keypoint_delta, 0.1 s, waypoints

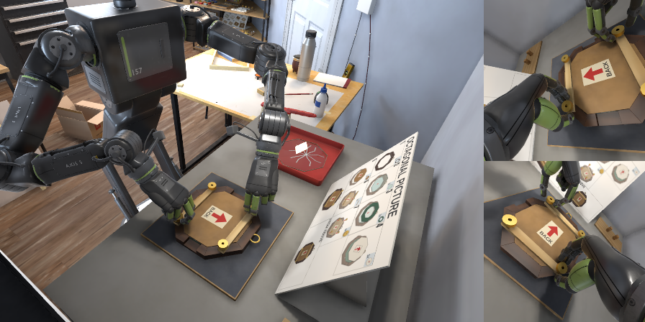R -144 577 472, 0 100 0, 93 0 -37, 27, tips 15 25 124, 24 67 125, 5 67 125, -10 42 56, -22 42 51. L 54 576 515, 1 100 1, 24 -1 97, 26, tips 15 -26 124, 24 -69 125, 6 -67 125, -10 -42 56, -22 -42 51. Base. Camera 632, 2 64 77, 100 -4 0

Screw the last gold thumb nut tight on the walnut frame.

R500499499496501485502501514t500500500i500500500m500501500r500499506l500498505 L501500501484500494510499500t500500500i500500500m500500500r500500500l501501501 B500500499
